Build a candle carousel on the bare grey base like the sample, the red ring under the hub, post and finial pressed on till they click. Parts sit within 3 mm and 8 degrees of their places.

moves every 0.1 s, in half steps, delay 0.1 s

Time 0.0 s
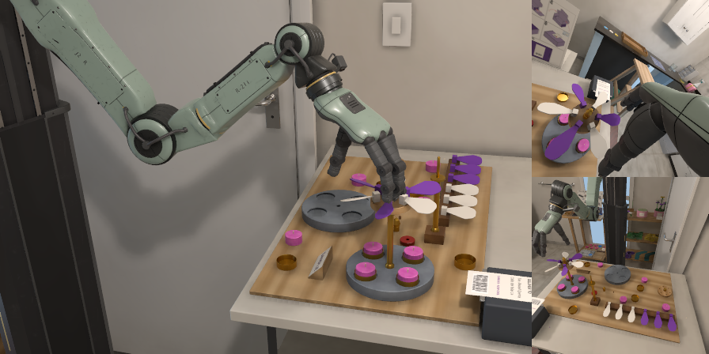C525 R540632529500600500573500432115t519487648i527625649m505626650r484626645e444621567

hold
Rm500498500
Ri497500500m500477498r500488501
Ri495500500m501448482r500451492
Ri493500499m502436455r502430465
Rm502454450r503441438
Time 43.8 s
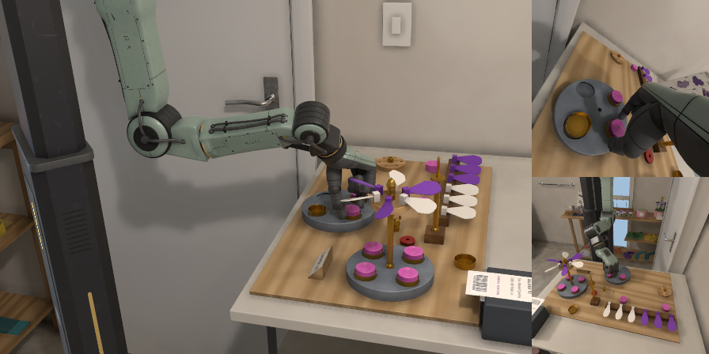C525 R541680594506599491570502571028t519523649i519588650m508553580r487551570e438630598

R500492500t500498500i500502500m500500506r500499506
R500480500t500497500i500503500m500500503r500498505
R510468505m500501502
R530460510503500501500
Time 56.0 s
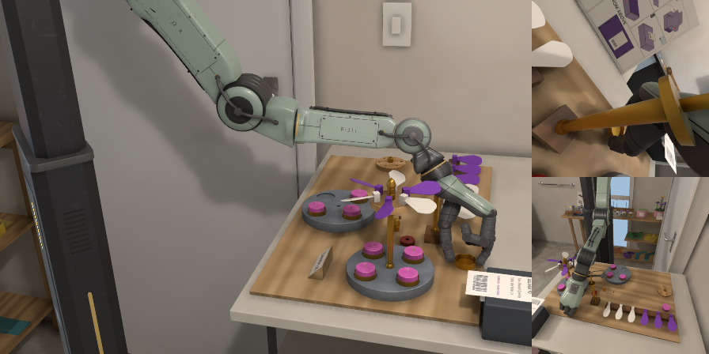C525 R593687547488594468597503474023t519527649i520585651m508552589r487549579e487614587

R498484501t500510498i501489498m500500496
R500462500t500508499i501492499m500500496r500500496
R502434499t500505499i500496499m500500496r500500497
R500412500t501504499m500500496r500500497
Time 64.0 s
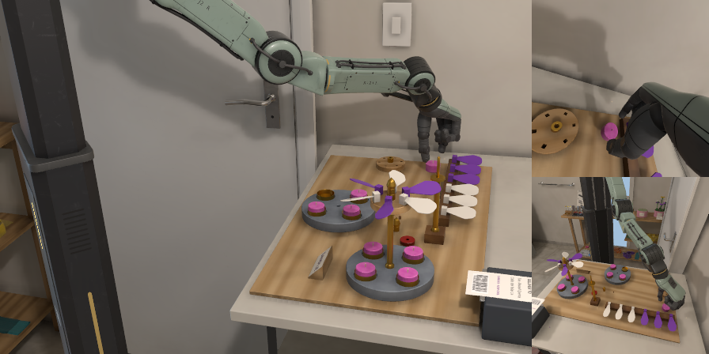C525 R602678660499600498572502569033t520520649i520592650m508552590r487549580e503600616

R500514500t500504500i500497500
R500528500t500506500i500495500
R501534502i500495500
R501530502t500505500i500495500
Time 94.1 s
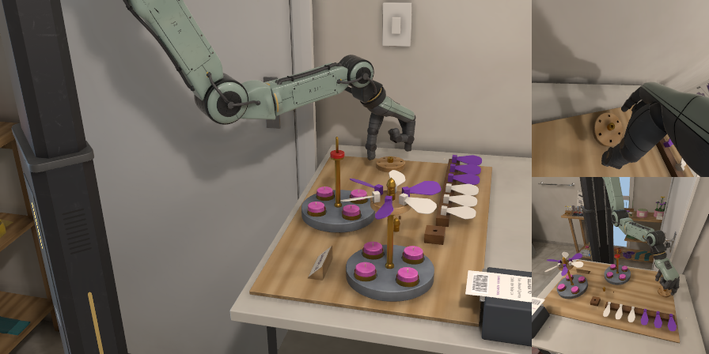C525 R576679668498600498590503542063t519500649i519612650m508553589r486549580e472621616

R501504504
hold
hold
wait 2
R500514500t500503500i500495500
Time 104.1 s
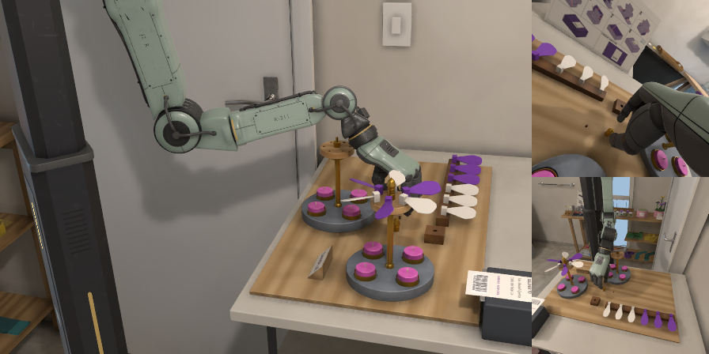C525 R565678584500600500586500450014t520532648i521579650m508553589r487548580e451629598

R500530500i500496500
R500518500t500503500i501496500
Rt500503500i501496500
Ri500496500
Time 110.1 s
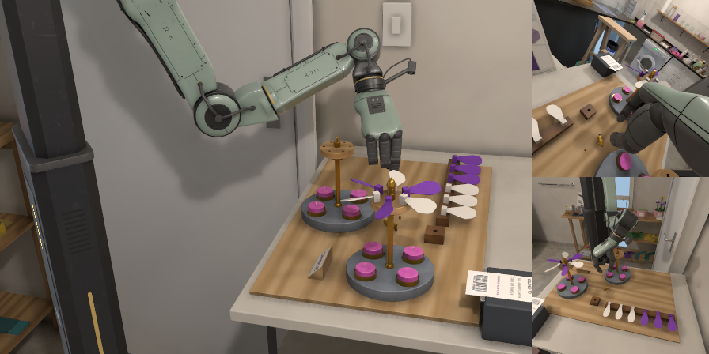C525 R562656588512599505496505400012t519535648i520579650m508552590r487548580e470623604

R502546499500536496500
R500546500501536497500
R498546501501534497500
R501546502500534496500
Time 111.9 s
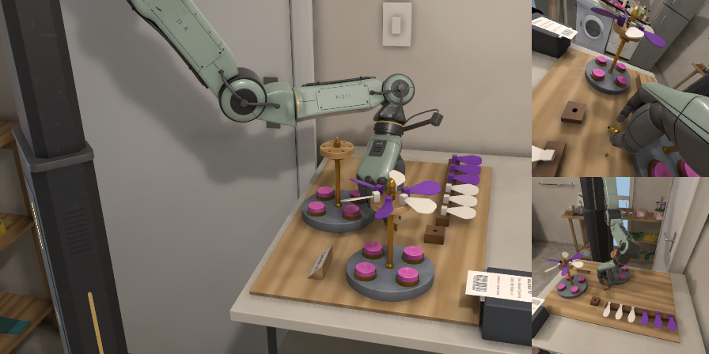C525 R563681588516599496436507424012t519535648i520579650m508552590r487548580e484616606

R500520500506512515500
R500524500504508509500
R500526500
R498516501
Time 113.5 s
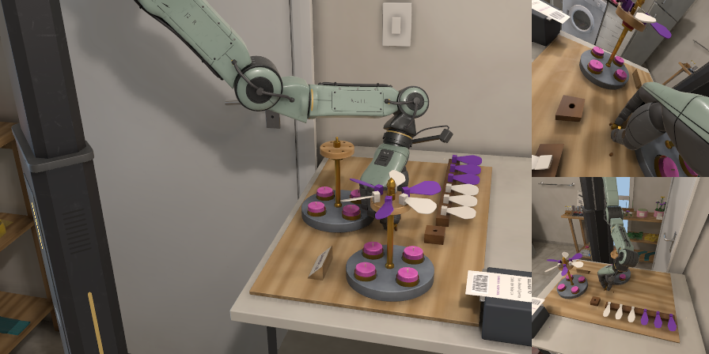C525 R562687588507600497430503429001t519541649i522570651m508552590r487548580e493610606

Rt501507498i501492497m500500497r500500498
Rt501511496i502487495m500499496r500500496
Rt501512495i502486495
Rt501512496m500500496r500500496
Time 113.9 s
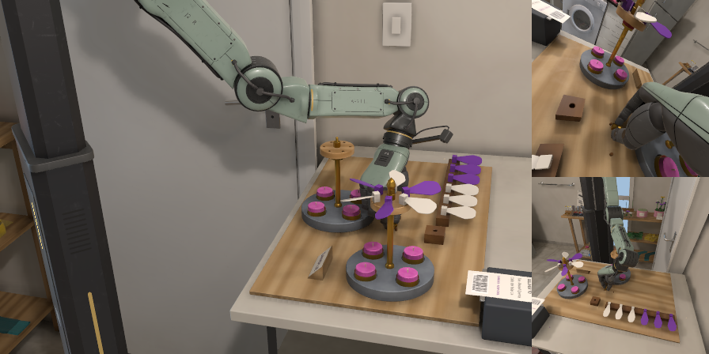C525 R562687588508600498430504429000t519542648i522568650m508552587r487548577e493610606

Ri502487496m500500496r500500497
Rm500500496r500500497
Rm500500496r500501497
hold
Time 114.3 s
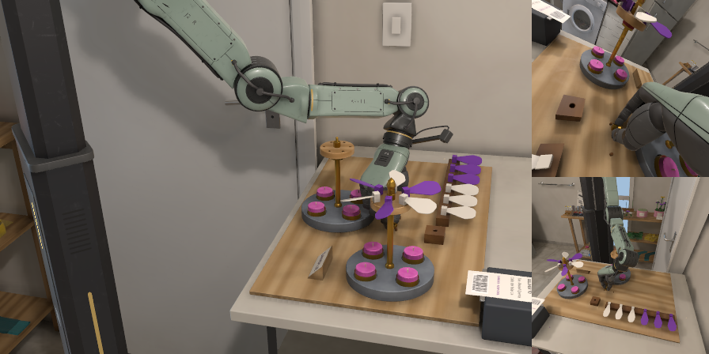C525 R562687588508600498430504429000t519542648i522568650m508552582r487548573e493610606

R500498500t502513497m500500496r500501497
R500488500
R500478500t503513496m500501497r500501497
R500478500
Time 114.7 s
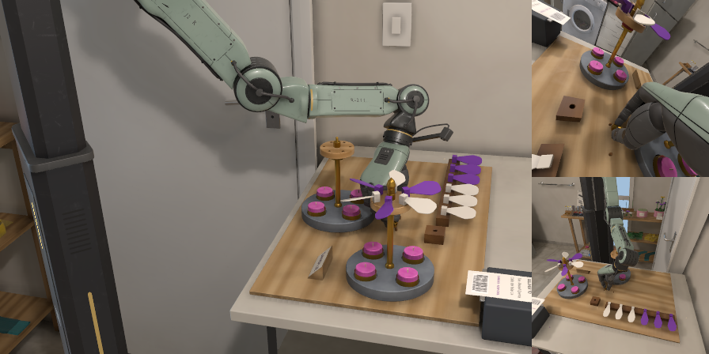C525 R562686588508600498430504429000t519542649i522568650m508552578r487550570e493611605

R500482500
R500490500m500501499r500502499
R500496500
hold
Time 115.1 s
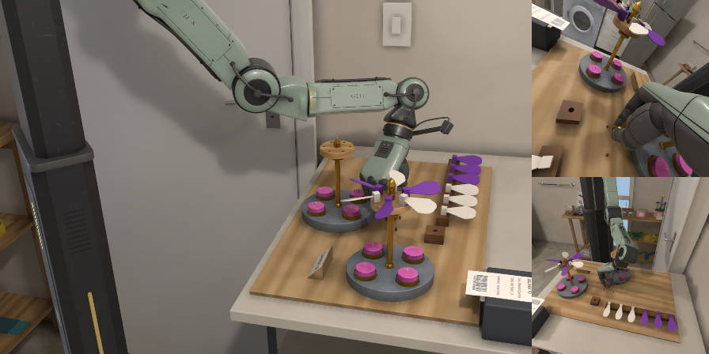C525 R562682588508600498430504429000t519542648i522568650m508554576r487552567e492611605

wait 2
R501498504501494504500
R503494507502486506500
R504490511505478509500
R506490515507472512500
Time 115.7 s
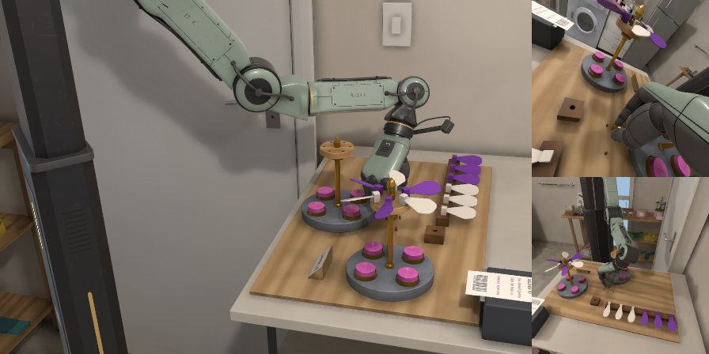C525 R563682589506600499434503425000t519542648i522568650m508554576r487552567e492611606

R507488519505468513500
R507486519506468515500
R509486518504468516500
R510486520504466516500
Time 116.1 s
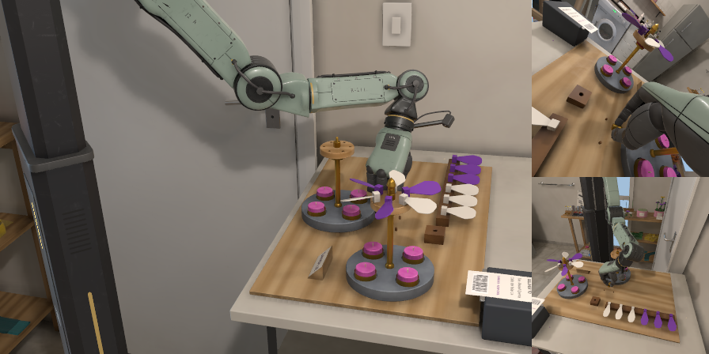C525 R563679593495600504452501412000t519542648i522568650m508554576r487552567e493610608

R508486521504466516500
R508486521501468514500
R508488521499468515500
R509488522499468515500
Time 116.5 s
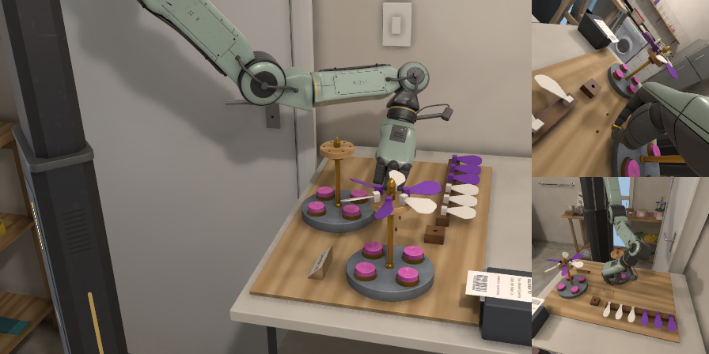C525 R565676597482598503476498403000t519542648i522568650m508554576r487552567e495608611

R509486522499468515500
R506486521498468516500
R506486521497468514500
R504486520495468515500
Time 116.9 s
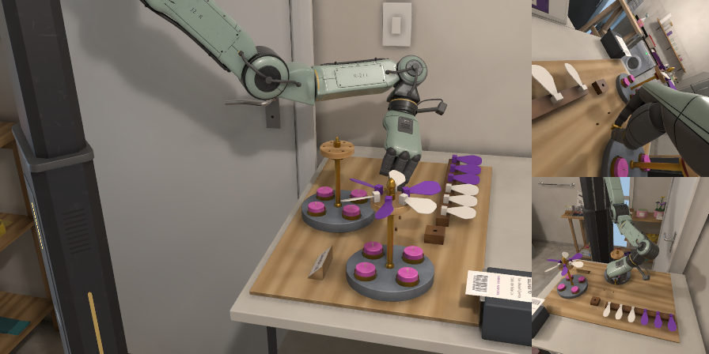C525 R566673601470595496501496400000t519542648i522568650m508554576r487552567e496607614

R498482518494470517500
R493478516495470519500
R491474514495470519500
R488476513492472518500
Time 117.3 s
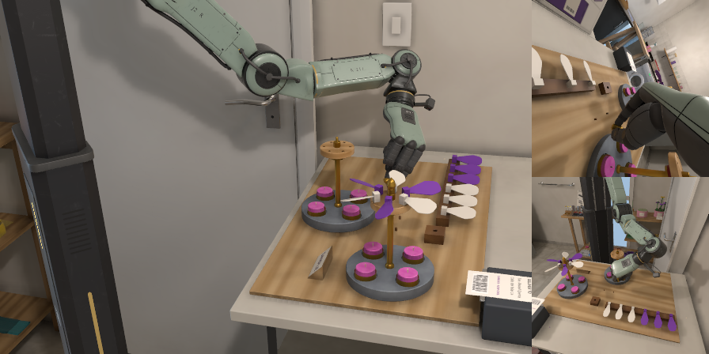C525 R566670605461591485523494403000t519542648i522568650m508554576r487552567e495607618

R488476513489472517500
R486476514488472518500
R486474514488472518500
R486476514487472516500
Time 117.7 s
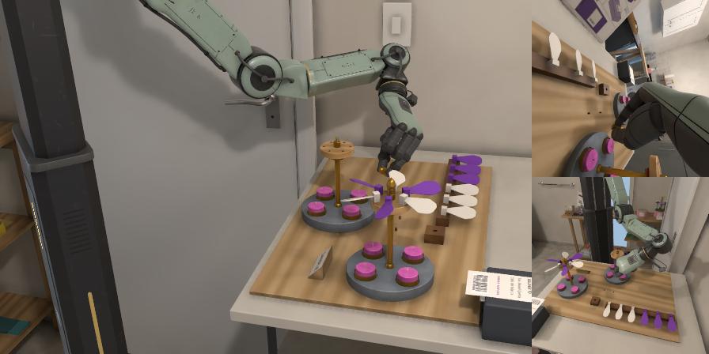C525 R563663607453582468547492412000t519542648i522568650m508554576r487552567e491609621

R486476514487472516500
R486476514484472515500
R485476512484472515500
R486476514484472513500
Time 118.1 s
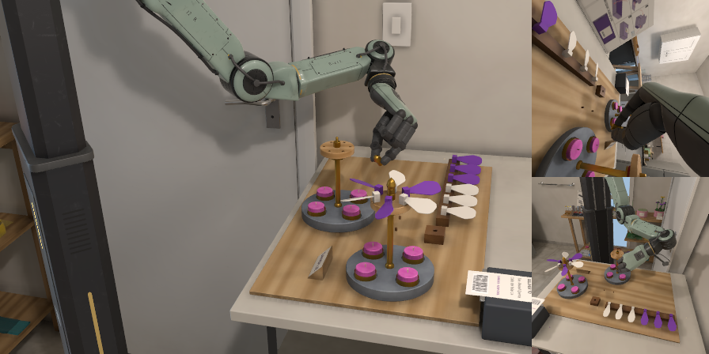C525 R560657609453572449566491426000t520542648i522568650m508554576r487552567e486612624

R486478514483472511500
R484478513483472511500
R484476513481472512500
R484476513480472510500
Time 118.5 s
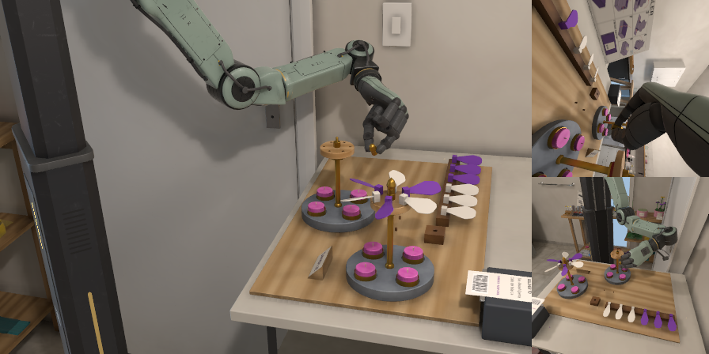C525 R557651612460560431582489443000t520542648i522568650m508554576r487552567e478616624

R484478513479472508500
R480478510479474506500
R474474504479476506500
R464470495476478509500
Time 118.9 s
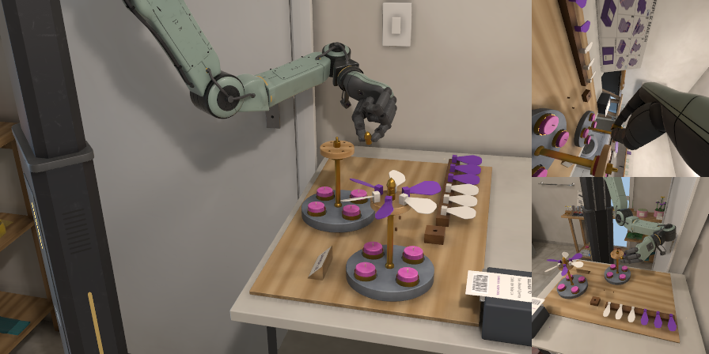C525 R554646614473546416592487464000t520542648i522568650m508554576r487552567e468621623

R453468484472482511500
R446472478472484511500
R445488481472486511500
R448502488474488510500
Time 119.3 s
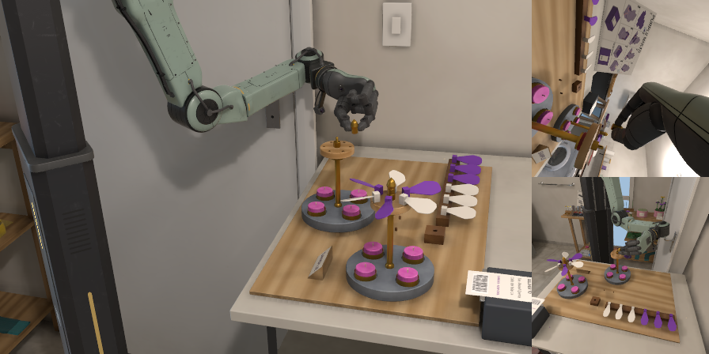C525 R546639611483530406597489479000t520542648i522568650m508554576r487552567e455626617

R464508495482492509500
R478510500490496506500
hold
hold
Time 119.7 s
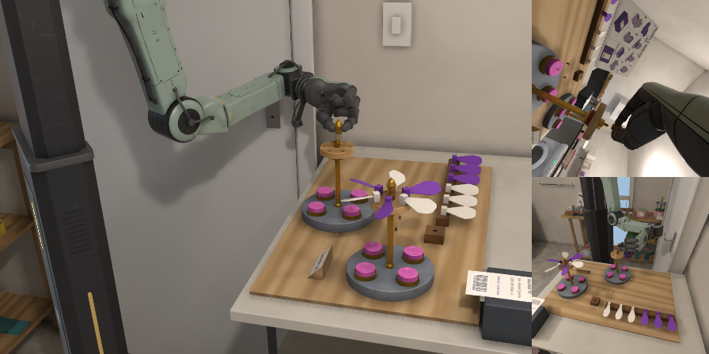C525 R536638609490514401599493489000t520542648i522568650m508554576r487552567e447628612

R500500500
hold
hold
Rt503513496i502489496
hold
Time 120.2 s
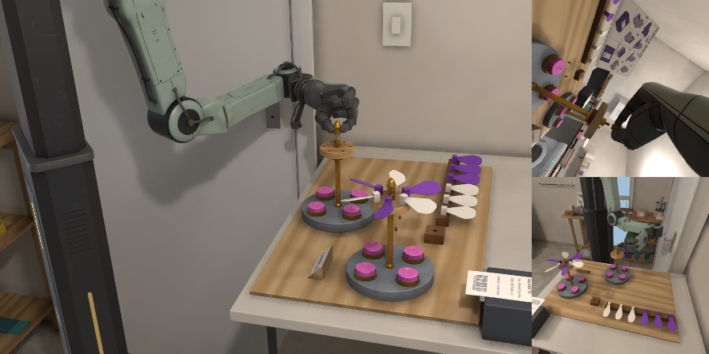C525 R536639609490512401599493489000t520542648i522568650m508554576r487552567e447628611

hold
R500508500
R498514501
R498516501
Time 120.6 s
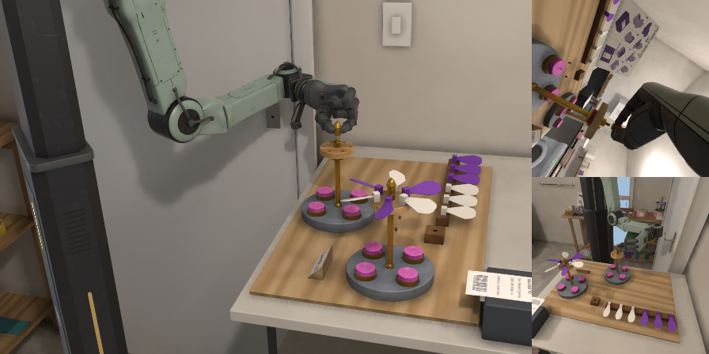C525 R536639609490513401599493489000t520542648i522568650m508554576r487552567e447628612

R500514500
R500510500
hold
hold
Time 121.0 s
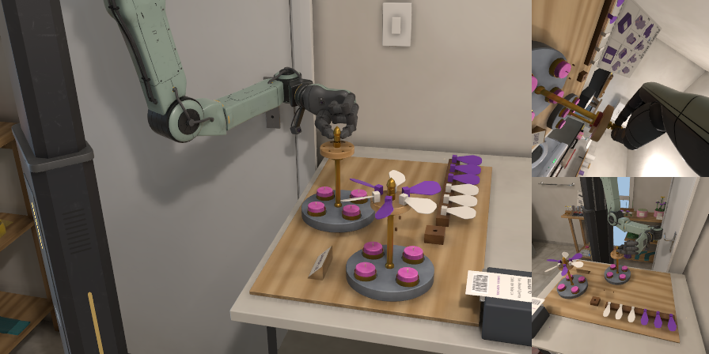C525 R536642609490512401599493489000t520542648i522568650m508554576r487552567e447628612

hold
Rt501507498i501494498
Rt499500500i500499500
Rt500499500i500501500
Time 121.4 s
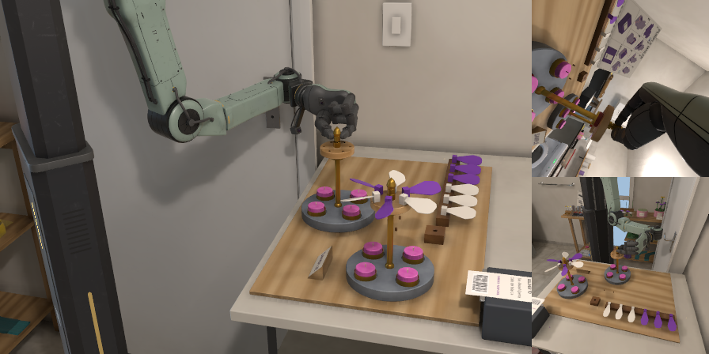C525 R536642609490513401599493489000t520542648i522568650m508554576r487552567e447628612

hold
Rt501499500i500501500
Ri500501500
Rt500495500i499505500m500500501r500500501
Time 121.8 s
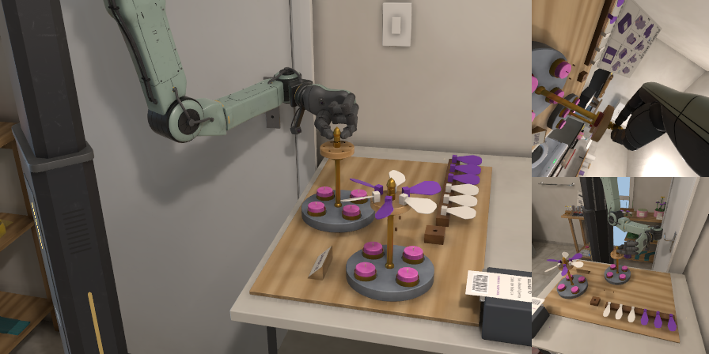C525 R536642609490513401599493489003t520540649i522570651m508554576r487552567e447628612

Rt500490500i499510499m500500502r500498505
Rt499492500m500499508r500499506
Rt500497500i499505500m500499505r500499506
Rm500499508r500499506
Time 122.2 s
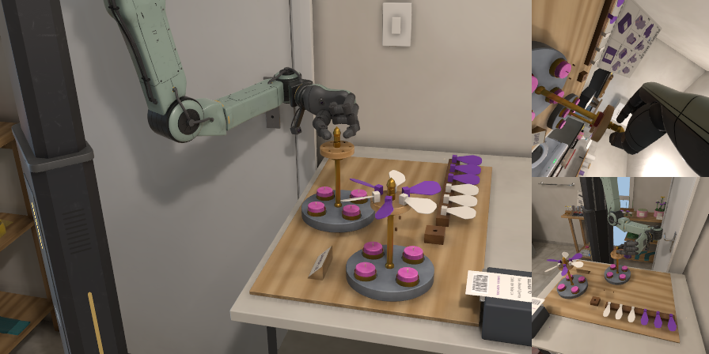C525 R536642609490513401599493489015t520532649i521578650m508553579r487551571e447628612

Rt500501500m500500506r500498505
Rm500500506r500498504
Rr500499503
hold
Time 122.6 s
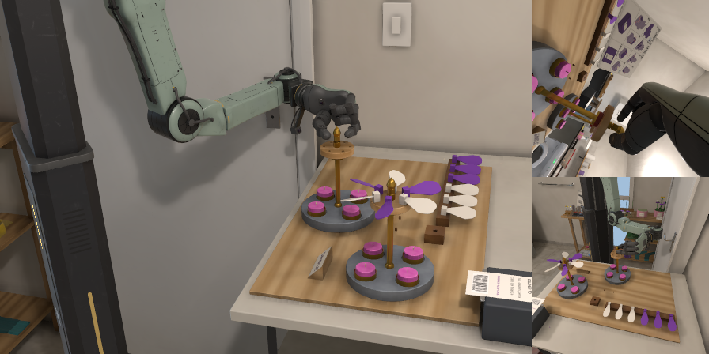C525 R536642609490513401599493489015t520532649i520580650m508552588r487549578e447628612

hold
R500498500506500500500
R500494500513500499500
R499490498523498499500
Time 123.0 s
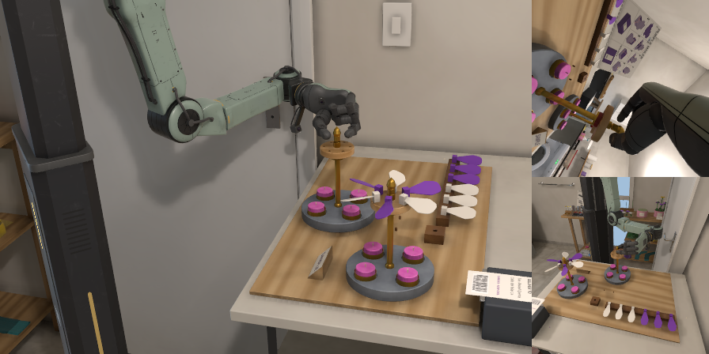C525 R536642609490514402599493489015t520532649i520580650m508552589r487548580e447628611

R500486496532498498500
R500486494533498498500
R500486494535498497500
R499486496535500497500
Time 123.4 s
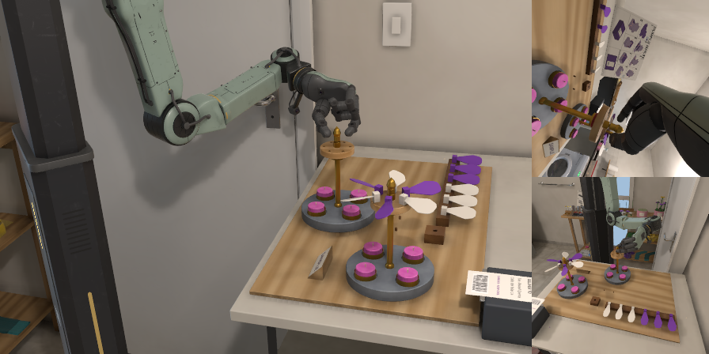C525 R536640608492538408599495489015t520532649i520580650m508552589r487548580e445629609

R499486496535500497500
R500486494535498497500
R500486494535498497500
R499488492536500499500
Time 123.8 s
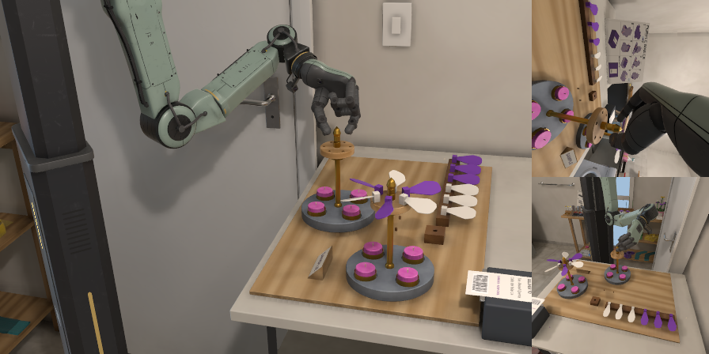C525 R536638608494562422599496489015t520532649i520580650m508552589r487548580e443629607

R499488492536500499500
R499488492535498497500
R499488492535498497500
R499488492535500497500
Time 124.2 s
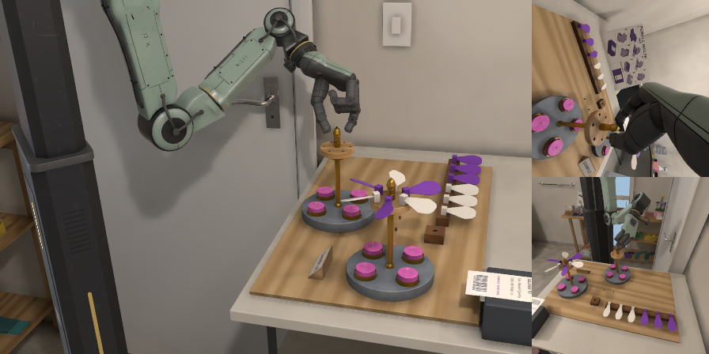C525 R535637607495579439599498489015t520532649i520580650m508552589r487548580e442630604

R499488492537500496500
R499488492535500497500
R499490492535500497500
R499490492536500499500
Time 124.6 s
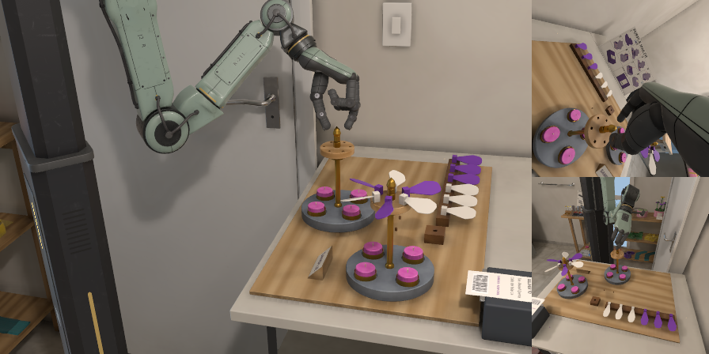C525 R535635607498594466599499489015t520532649i520580650m508552589r487548580e441630602

R499490492535500497500
R501490491533500498500
R499492492529500497500
R500494496521500498500
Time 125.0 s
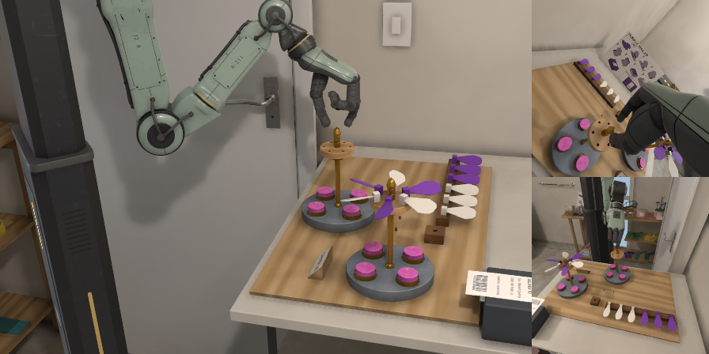C525 R535633606499600492599500489015t520532649i520580650m508552589r487548580e440630600

R499498498511500500500
hold
hold
hold
hold
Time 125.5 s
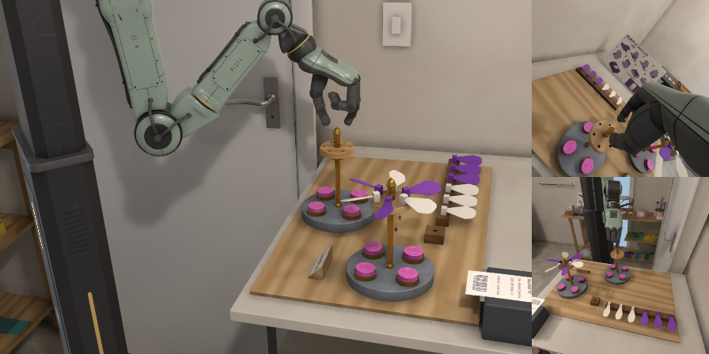C525 R535632606500600500599500489015t520532649i520580650m508552589r487548580e439630599

hold
R500508500t500503500i501496500
R500518500502500499500t500505500i501494500
R500520500
R500518500t500504500i500494500
